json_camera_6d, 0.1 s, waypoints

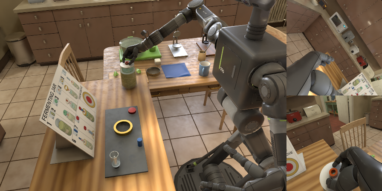R -97 -200 1312, -43 90 -1, -77 -37 52, 19, tips 15 24 124, 15 71 125, 7 44 71, -10 41 62, -22 40 56. L 181 175 536, -74 -31 59, 62 -64 45, 96, tips 15 12 123, 21 -106 124, 4 -106 125, -13 -107 122, -28 -104 102. Base. Camera 1718, -5 -78 -62
{"right": {"position": [-0.097, -0.200, 1.312], "rotation": [-0.469, -0.232, -0.852, -0.768, -0.368, 0.524], "gripper": 0.019, "thumb": [0.015, 0.024, 0.124], "index": [0.015, 0.071, 0.125], "middle": [0.007, 0.044, 0.071], "ring": [-0.010, 0.041, 0.062], "little": [-0.022, 0.040, 0.056]}, "left": {"position": [0.181, 0.175, 0.536], "rotation": [-0.241, -0.705, -0.667, 0.623, -0.639, 0.451], "gripper": 0.096, "thumb": [0.015, 0.012, 0.123], "index": [0.021, -0.106, 0.124], "middle": [0.004, -0.106, 0.125], "ring": [-0.013, -0.107, 0.122], "little": [-0.028, -0.104, 0.102]}, "base": [0.000, 0.000, 0.000]}

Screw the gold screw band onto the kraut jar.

{"right": {"position": [-0.097, -0.202, 1.310], "rotation": [-0.462, -0.243, -0.853, -0.772, -0.364, 0.522], "gripper": 0.019, "thumb": [0.015, 0.023, 0.124], "index": [0.015, 0.070, 0.125], "middle": [0.007, 0.044, 0.072], "ring": [-0.010, 0.040, 0.064], "little": [-0.021, 0.040, 0.057]}, "left": {"position": [0.181, 0.174, 0.536], "rotation": [-0.241, -0.705, -0.667, 0.623, -0.640, 0.450], "gripper": 0.096, "thumb": [0.015, 0.012, 0.123], "index": [0.021, -0.106, 0.124], "middle": [0.004, -0.106, 0.125], "ring": [-0.013, -0.107, 0.122], "little": [-0.028, -0.104, 0.102]}, "base": [0.000, -0.001, 0.000]}
